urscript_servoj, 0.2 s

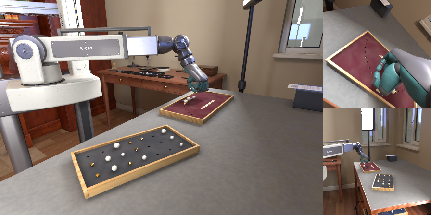R joints -62 91 103 -19 -70 43, 388 561 34, -14 -6 -99, 92 37 -15, 0, tips 18 38 104, 20 54 103, 7 34 78, -8 30 71, -17 31 63. Torso joints 601. Camera 998 -50 282, -77 53 -34, 57 82 -2
servoj([-1.0872, 1.5854, 0.103, -0.3336, -1.2171, 0.7583])
rq_move(255)
set_thumb([0.018, 0.038, 0.104])
set_index([0.020, 0.054, 0.103])
set_middle([0.007, 0.034, 0.078])
set_ring([-0.008, 0.030, 0.071])
set_little([-0.017, 0.031, 0.063])
set_torso([0.601])

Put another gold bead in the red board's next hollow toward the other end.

servoj([-1.0879, 1.5608, 0.104, -0.3188, -1.1845, 0.7435])
set_thumb([0.018, 0.040, 0.103])
set_index([0.020, 0.052, 0.102])
set_middle([0.006, 0.034, 0.078])
set_ring([-0.008, 0.029, 0.069])
set_little([-0.017, 0.031, 0.065])
